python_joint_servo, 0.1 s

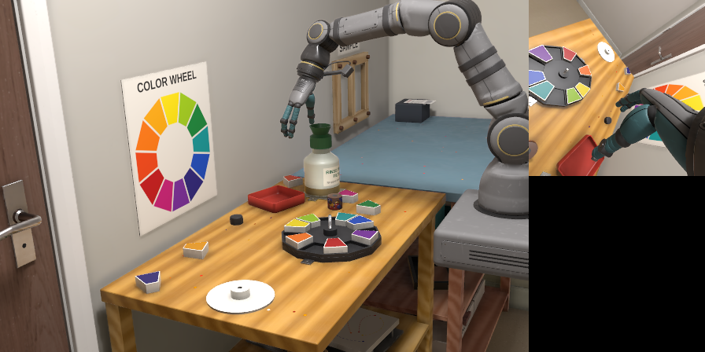R joints -8 22 -15 81 34 69 -98, 531 41 232, 14 -20 -97, 20 97 -17, 77, tips 12 -5 105, 18 84 105, 3 84 105. Torso joints 532. Base. Camera -123 1344 552, 48 -83 -29, -87 -49 -6
arm.servo_j([-0.138, 0.378, -0.261, 1.410, 0.599, 1.211, -1.709])
arm.gripper.move(0.077)
arm.move_thumb(0.012, -0.005, 0.105)
arm.move_index(0.018, 0.084, 0.105)
arm.move_middle(0.003, 0.084, 0.105)
torso.move(0.532)
base.move(0.000, 0.000, 0.000)

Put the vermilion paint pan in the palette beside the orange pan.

arm.servo_j([-0.204, 0.236, -0.338, 1.581, 0.547, 0.832, -1.391])
arm.move_thumb(0.012, -0.006, 0.105)
arm.move_index(0.017, 0.084, 0.105)
